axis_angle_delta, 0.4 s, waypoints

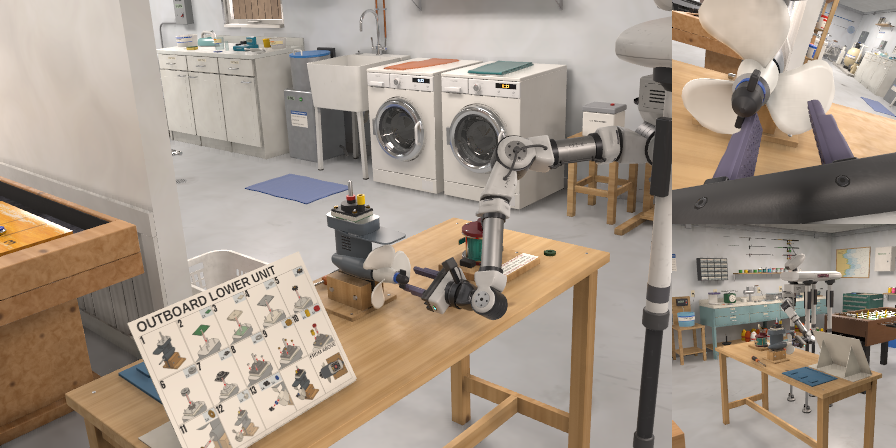R 518 554 101, 98 18 0, 16 -86 49, 44. Base. Camera -822 1623 858, 79 -51 -33, -56 -83 -7

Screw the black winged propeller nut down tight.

position: -0.5 2.8 1.2; rotation: -0.99 -0.15 0.05 7.1; gripper: 4.4
base: 0.0 0.0 0.0
